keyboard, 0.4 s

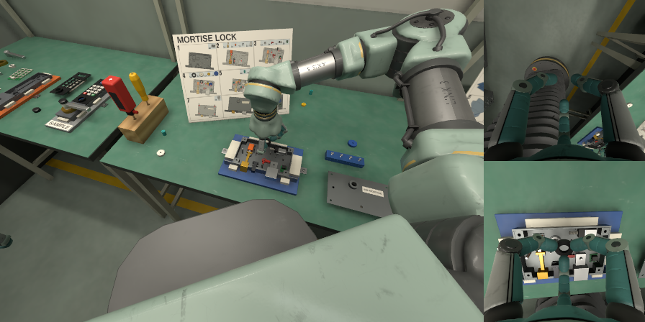R 83 473 406, 14 97 17, 67 3 -74, 23, tips 0 -20 132, 17 9 133, -17 9 133. L -488 371 68, 0 100 0, -59 0 81, 41, tips 0 21 147, 18 -11 147, -37 -22 146. Base. Camera 540, 0 82 57, 100 0 0

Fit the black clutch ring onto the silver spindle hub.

R> a2 f9 s1 x15 L> x1
